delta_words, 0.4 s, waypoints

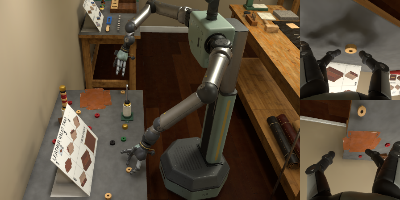R -200 1107 1898, -40 91 -12, 30 0 -95, 79, tips 0 -49 145, 23 102 130, 0 47 147, -23 103 129. L -60 1264 1125, -48 85 -19, 36 -1 -93, 46, tips 0 33 145, 23 -101 131, 0 -31 146, -23 -102 130. Base. Camera 1291, 2 59 81, 100 -4 0

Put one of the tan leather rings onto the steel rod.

R right 0 open 1t500500500i500499501m500500500r500499500 L left 3 down 12 near 1 ccw 1 close 13t500493500i500498498m500506500r500501500 B500500500
